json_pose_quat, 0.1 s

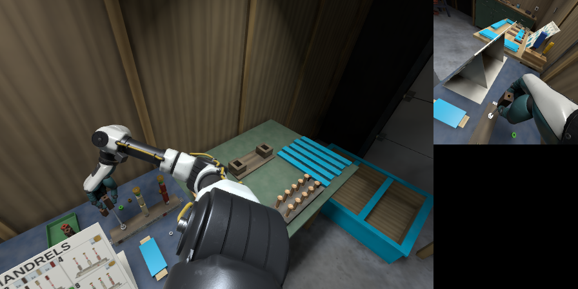R 428 -379 1000, -20 17 -96, 64 77 0, 5, tips 16 33 124, 16 62 125, 7 45 63, -11 43 56, -22 42 51. Base. Head -79 40. Camera 8 -90 1558, 15 -75 -64, -98 -20 0
{"arm": {"position": [0.428, -0.379, 1.000], "rotation": [0.124, -0.338, -0.932, -0.046], "gripper": 0.005, "thumb": [0.016, 0.033, 0.124], "index": [0.016, 0.062, 0.125], "middle": [0.007, 0.045, 0.063], "ring": [-0.011, 0.043, 0.056], "little": [-0.022, 0.042, 0.051]}, "base": [0.000, 0.000, 0.000], "head": [-1.370, 0.694]}

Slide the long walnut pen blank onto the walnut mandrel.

{"arm": {"position": [0.430, -0.377, 1.001], "rotation": [0.123, -0.339, -0.932, -0.045], "gripper": 0.000, "thumb": [0.017, 0.048, 0.119], "index": [0.018, 0.049, 0.120]}, "head": [-1.368, 0.694]}
